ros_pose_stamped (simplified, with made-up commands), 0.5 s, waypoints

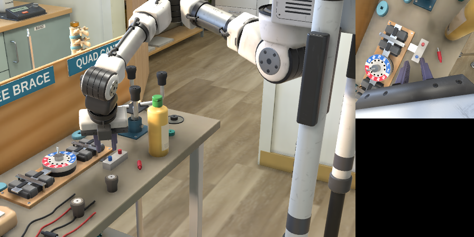R 616 202 74, 28 -32 -91, -73 -68 1, 27. Base. Camera -150 992 641, 52 -75 -41, -82 -57 -1
pose: {position: {x: 0.6159, y: 0.2019, z: 0.0738}, orientation: {x: 0.896, y: -0.388, z: 0.197, w: 0.092}}
gripper: {position: 0.0273}
base: {forward: 0.0000, left: 0.0000, turn_left: 0.000}

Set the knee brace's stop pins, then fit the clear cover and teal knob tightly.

pose: {position: {x: 0.6228, y: 0.1852, z: 0.0340}, orientation: {x: 0.896, y: -0.388, z: 0.197, w: 0.092}}
